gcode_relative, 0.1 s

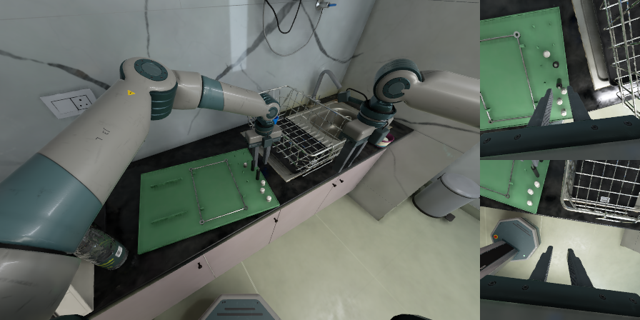R 504 -325 1118, 0 0 -100, 50 -87 0, 34. L 649 -89 979, 0 0 -100, 34 -94 0, 34. Base. Head 0 46. Camera 137 -3 1523, 69 0 -72, 0 -100 0

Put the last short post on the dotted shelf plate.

T2 G91 G1 X-0.2 Y-0.1 Z-14.1
